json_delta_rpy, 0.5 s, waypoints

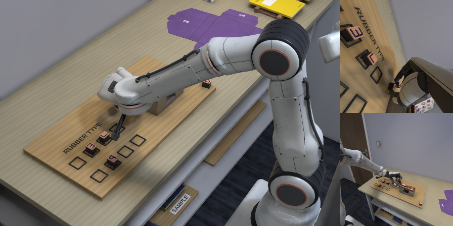R 618 -75 45, -2 -63 -78, 100 -7 3, 19, tips 22 39 177, 22 97 178, 9 62 105, -14 57 94, -31 55 84. Base. Camera -112 888 1106, 39 -63 -67, -83 -55 4

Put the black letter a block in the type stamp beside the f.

{"arm": {"position": {"x": -0.1, "y": 0.0, "z": -0.2}, "rotation": {"roll": 0.0, "pitch": -0.1, "yaw": 0.1}, "grip": 0.07, "thumb": {"thumb_x": -0.8, "thumb_y": 6.6, "thumb_z": 0.0}, "index": {"index_x": -0.8, "index_y": -6.9, "index_z": 0.1}, "middle": {"middle_x": 0.0, "middle_y": 0.3, "middle_z": -0.4}, "ring": {"ring_x": 0.0, "ring_y": 0.0, "ring_z": -0.6}, "little": {"little_x": 0.3, "little_y": 0.0, "little_z": 0.1}}, "base": {"forward": -0.3, "left": 0.0, "turn_left": 0.0}}
